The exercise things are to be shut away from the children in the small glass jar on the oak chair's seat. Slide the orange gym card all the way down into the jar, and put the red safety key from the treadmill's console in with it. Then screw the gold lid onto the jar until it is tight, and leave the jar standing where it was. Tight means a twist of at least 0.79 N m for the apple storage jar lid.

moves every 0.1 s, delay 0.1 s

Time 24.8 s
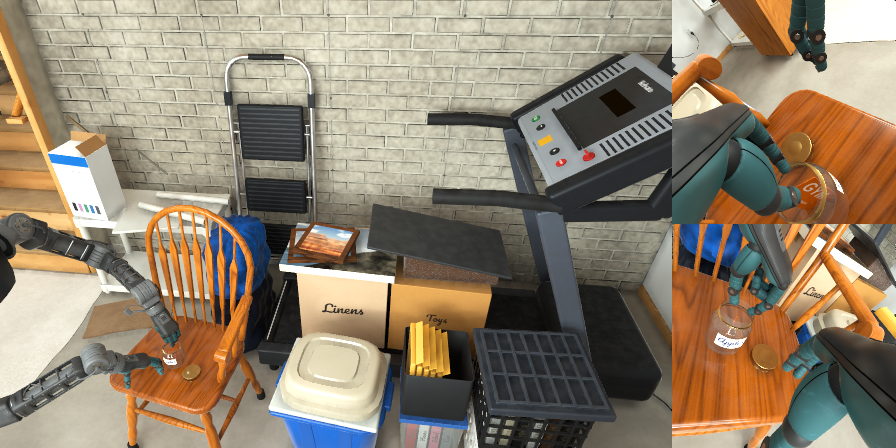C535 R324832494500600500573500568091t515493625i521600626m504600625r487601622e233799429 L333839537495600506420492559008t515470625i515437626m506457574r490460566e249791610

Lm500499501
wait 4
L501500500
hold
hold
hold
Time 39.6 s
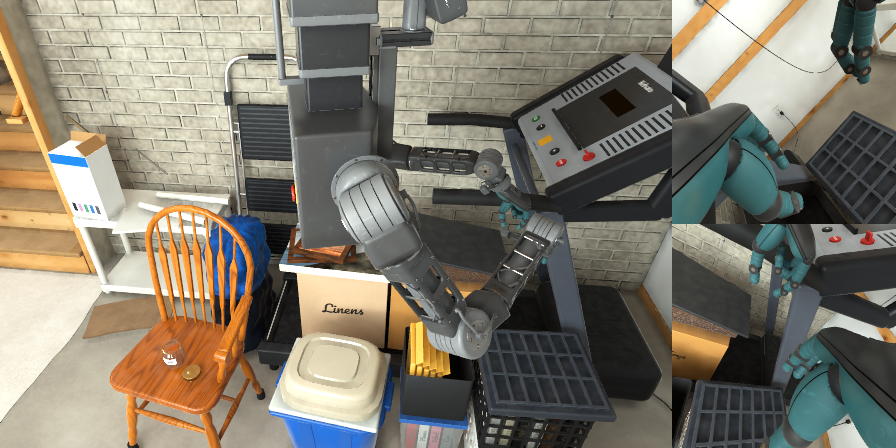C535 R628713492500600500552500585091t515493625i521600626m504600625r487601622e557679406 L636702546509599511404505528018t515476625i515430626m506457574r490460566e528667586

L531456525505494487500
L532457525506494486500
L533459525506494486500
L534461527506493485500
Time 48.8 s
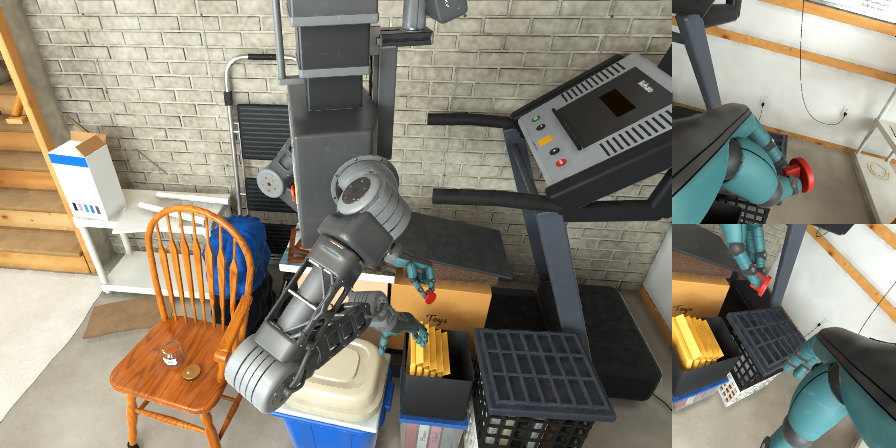C535 R534738447500600500590500543091t515493625i521600626m504600625r487601622e466657365 L557737491523567429405502470000t520461624i516444625m507455563r490457556e447673556

hold
hold
hold
hold
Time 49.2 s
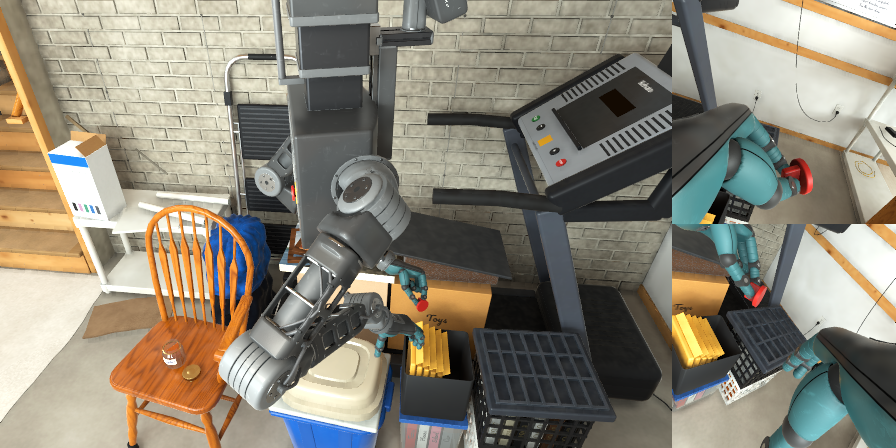C535 R532738447500600500590500543091t515493625i521600626m504600625r487601622e465656365 L554739489522564426404500471000t518461624i516444625m507455563r490457556e447673557

L500500500t500482493
B497501501
B493502503
B487503505
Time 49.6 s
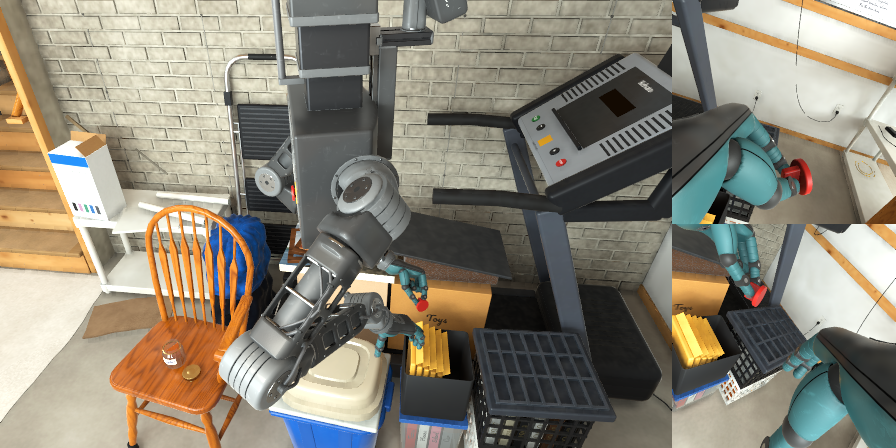C535 R532738447500600500590500543091t515493625i521600626m504600625r487601622e464656365 L554739489523564427404500471000t517461624i516444625m507455563r490457556e446673557

B481505507
B475507509
B470509512
B465510514
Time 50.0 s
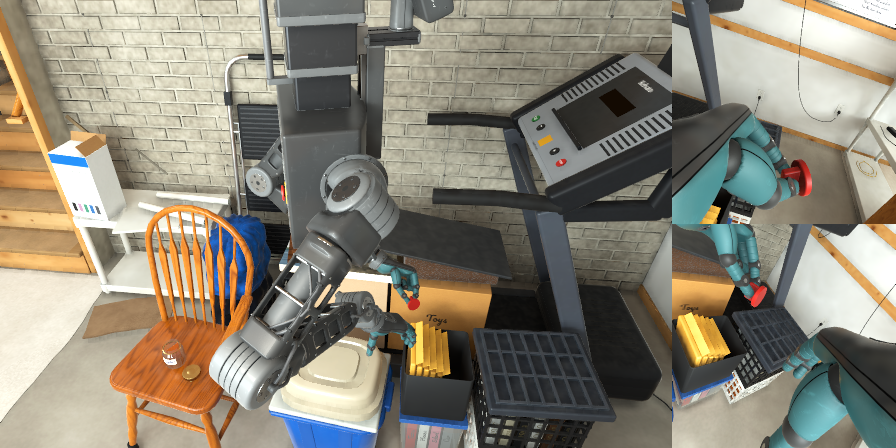C535 R524738449500600500589500545091t515493625i521600626m504600625r487601622e458656365 L545739491524564427405500469000t517461624i516444625m507455563r490457556e434673557

Lt500482493i504521491 B460512515
B455514517
B451516519
B447518521
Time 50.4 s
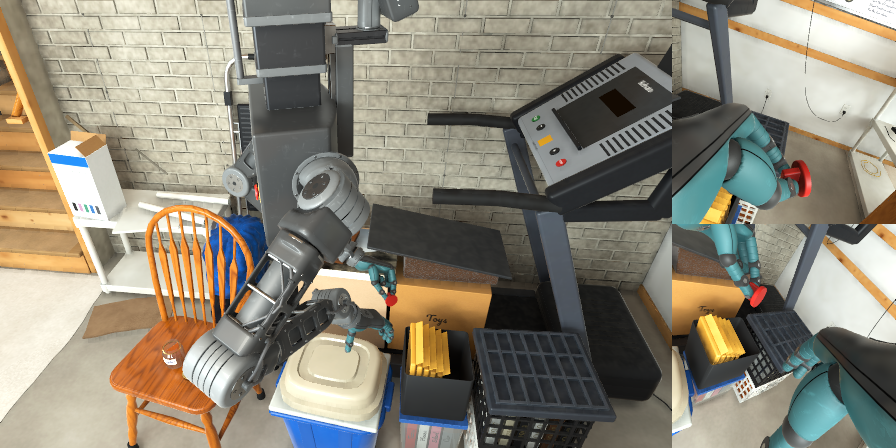C535 R508738453500600500587500549091t515493625i521600626m504600625r487601622e445656366 L527739496527564428406500465000t515462624i516445625m507455563r490457556e412673557

B443520522
B439522523
B436524524
B434527526
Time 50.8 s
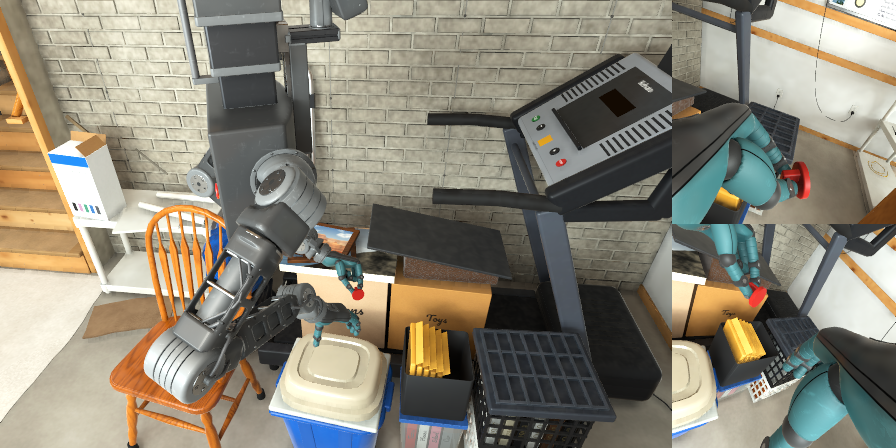C535 R485738458500600500584500554091t515493625i521600626m504600625r487601622e426656368 L502739502531564430409500459000t515462624i516445625m507455563r490457556e382673556

B432529527
B431531528
B429533528
B429535528
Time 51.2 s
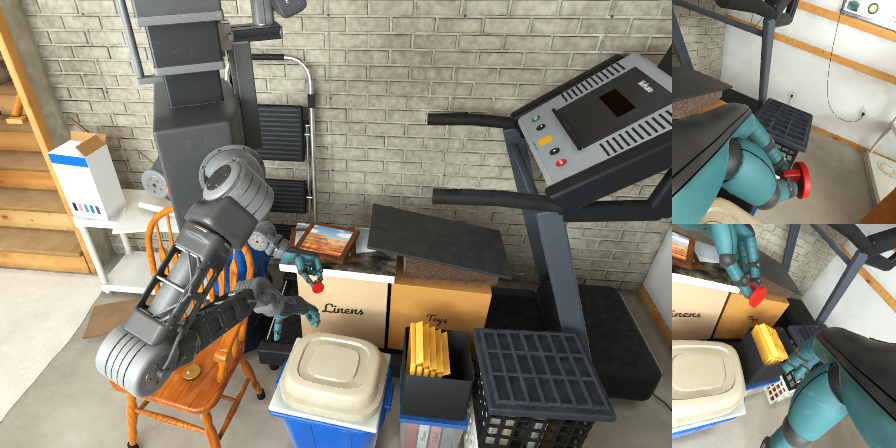C535 R453738466500600500579500561091t515493625i521600626m504600625r487601622e405656371 L466739511537564433413500451000t515462624i516445625m507455563r490457556e346673555

B429537528
B429539529
B430540529
B431541529
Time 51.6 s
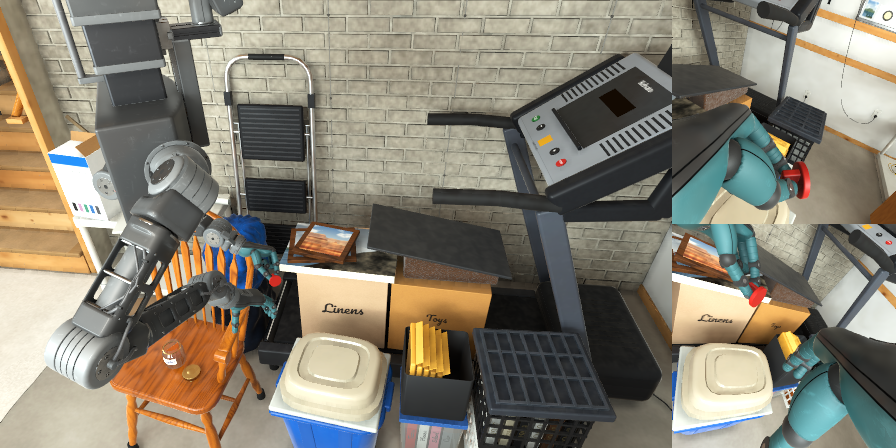C535 R426738473500600500575500566091t515493625i521600626m504600625r487601622e382656375 L436739519542564436416500445000t515462624i516445625m507455563r490457556e309673554

L500500500 B433542528
B436543528
B438542527
B441541526
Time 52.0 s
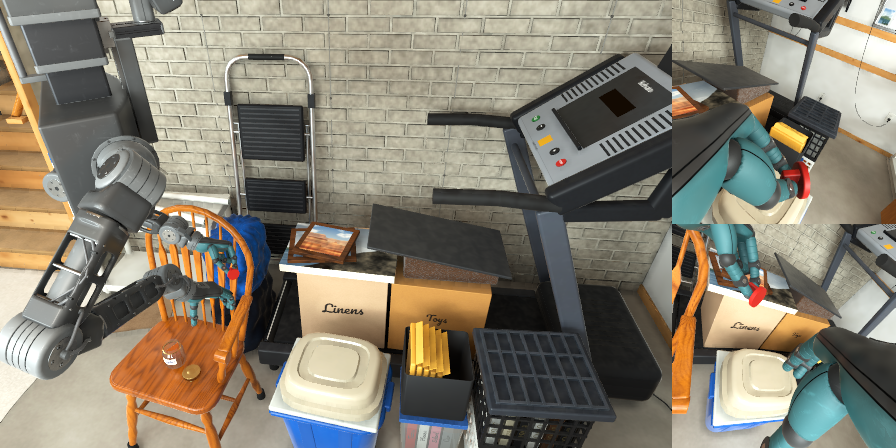C535 R396738480500600500569500572091t515493625i521600626m504600625r487601622e360656380 L401739527547564439421500439000t515462624i516445625m507455563r490457556e273673552

B444541525
B448541524
B452539523
B455537521
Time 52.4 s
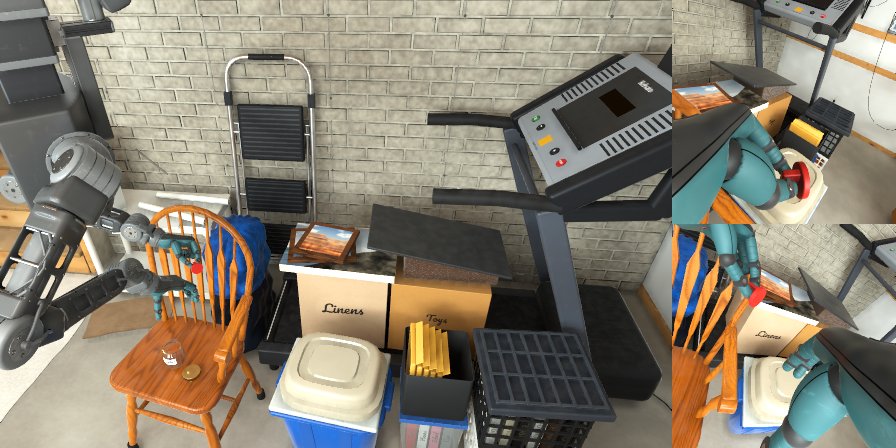C535 R366738487500600500563500577091t515493625i521600626m504600625r487601622e341656384 L368739535551564443426500433000t515462624i516445625m507455563r490457556e242673550

B459535519
B463533518
B468529516
B472526514
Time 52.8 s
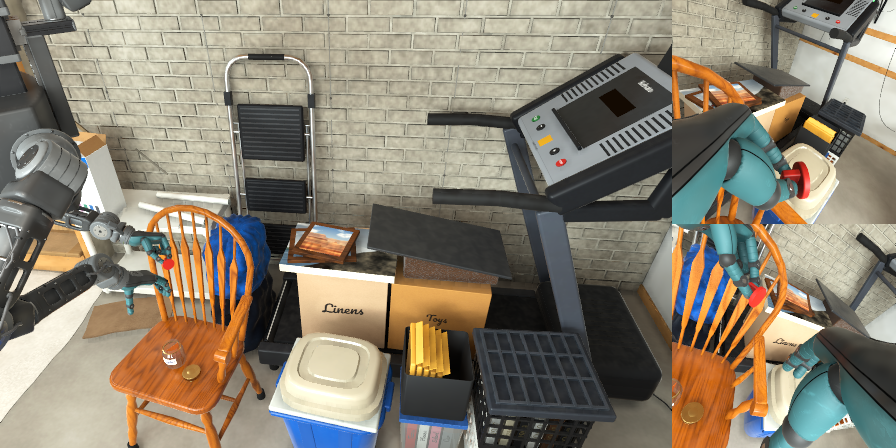C535 R346738492500600500559500580091t515493625i521600626m504600625r487601622e326656388 L346739540554564446429500429000t515462624i516445625m507455563r490457556e219673549

B476523512
B480519511
B484515508
B489511506
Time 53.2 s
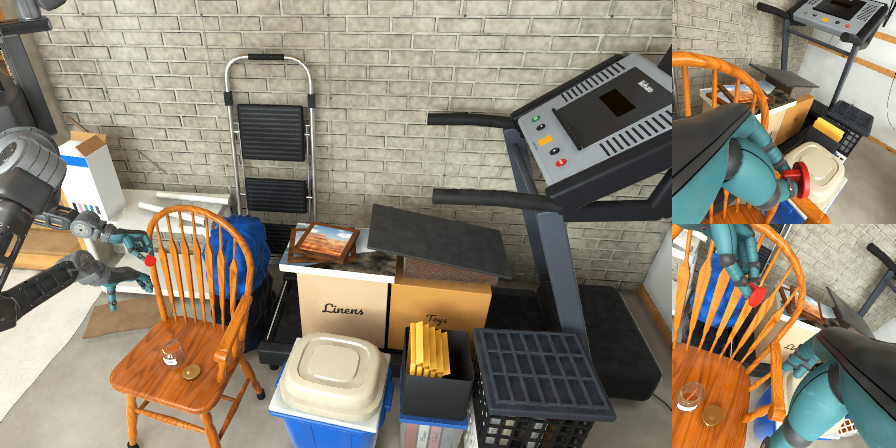C535 R336738495500600500557500582091t515493625i521600626m504600625r487601622e318656390 L334739542556564447431500427000t515462624i516445625m507455563r490457556e206673547

B493507504
hold
hold
hold
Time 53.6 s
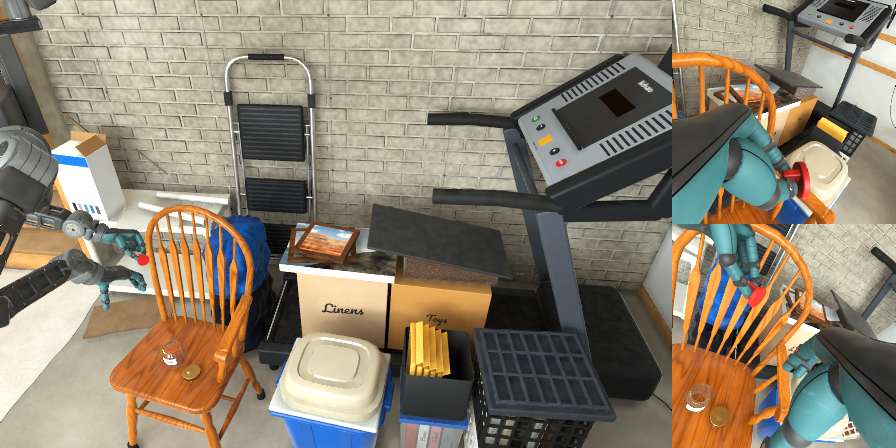C535 R333738496500600500556500583091t515493625i521600626m504600625r487601622e316656391 L330739543556564448432500427000t515462624i516445625m507455563r490457556e203673547

hold
hold
hold
hold
